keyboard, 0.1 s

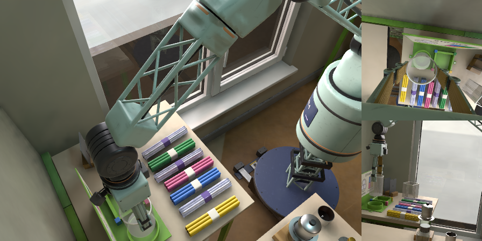R -143 811 299, 1 100 0, -56 0 83, 95. Base. Camera 1802, -1 79 62, 100 1 0

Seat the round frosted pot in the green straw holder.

> f11 w1 x8
